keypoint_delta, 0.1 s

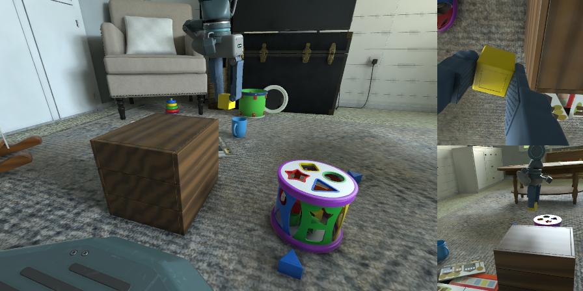R 8 98 565, 7 99 11, -83 0 55, 34. Camera 443, 0 40 92, 100 -1 0

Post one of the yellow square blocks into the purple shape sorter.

R552500477469499522525499481
